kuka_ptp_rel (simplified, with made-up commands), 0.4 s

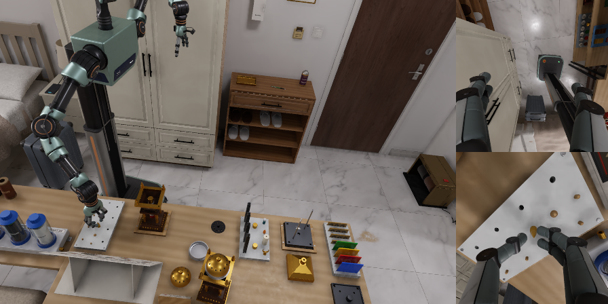R joints -27 52 69 64 -51 95, 220 -603 61, 0 0 -100, -45 -89 0, 15, tips 0 -17 146, 12 16 146, -12 16 147. L joints 14 125 137 -55 75 -52, 314 326 581, 0 0 -100, 0 -100 0, 126, tips 0 75 145, 12 -74 147, -12 -74 147. Torso joints 943. Base. Camera 938 -1327 1377, -12 73 -67, 97 24 9

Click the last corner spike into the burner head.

R: PTP_REL {A1 4.38, A2 -3.69, A3 -5.61, A4 -2.19, A5 -0.06, A6 -4.06}
R: GRIP(15.6)
L: PTP_REL {A1 0.06, A2 -0.09, A3 0.04, A4 -0.05, A5 0.07, A6 0.07}
